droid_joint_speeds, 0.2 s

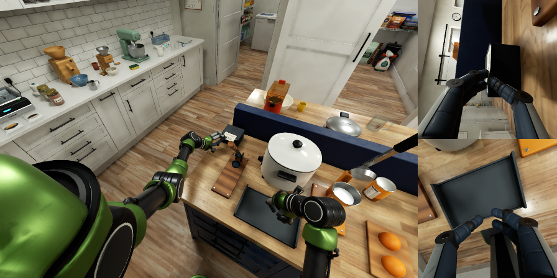R joints -12 0 132 31 -98 130, 456 -94 1055, 18 -2 -98, -31 -95 -3, 14, tips 0 -16 145, 12 15 147, -12 15 147. L joints 17 36 44 43 -57 -69, 817 269 989, 81 -58 -7, -6 4 -100, 0, tips 0 7 145, 12 -5 147, -12 -6 146. Torso joints 709. Base. Head 25 45. Camera 109 35 1718, 64 30 -71, 42 -91 0

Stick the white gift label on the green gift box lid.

[0.00, 0.00, 0.00, 0.00, 0.00, 0.00, 0.89, 0.000, 0.000, 0.000, 0.000, 0.000, 0.000, 0.000, 0.000, 0.000, 0.00, 0.00, 0.00, 0.00, 0.00, 0.00, 1.00, 0.000, 0.000, 0.000, 0.000, 0.000, 0.000, 0.000, 0.000, 0.000, 0.000, 0.000, 0.000, 0.00, 0.00, 0.00]
